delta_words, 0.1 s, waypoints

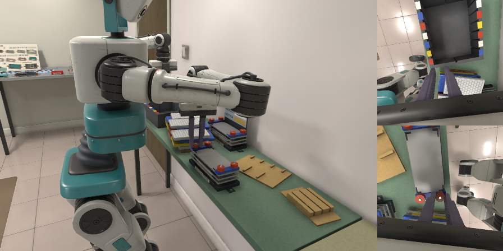R 38 413 852, -1 100 0, -98 -1 -20, 23. L -118 323 1230, 0 100 0, 90 0 44, 23. Base. Camera 500, 1 37 93, 100 -2 0

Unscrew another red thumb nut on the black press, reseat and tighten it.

R right 1 cw 33 close 6 L right 1 tipaway 0 B500500500
